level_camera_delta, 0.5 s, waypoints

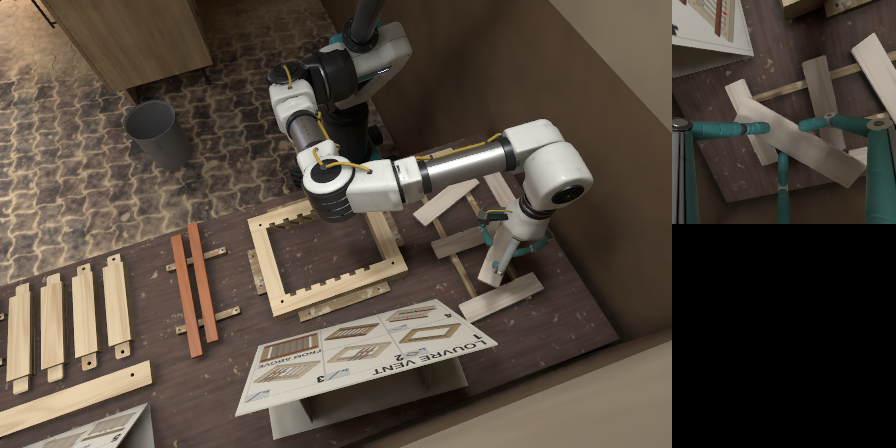R 309 842 329, -3 100 -7, 47 8 88, 46, tips 0 -28 180, 27 14 180, -27 14 179. Base. Camera 930, -5 89 44, 100 5 0

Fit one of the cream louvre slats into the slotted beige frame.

R500383500500500500485t500500500i495499498m505499498
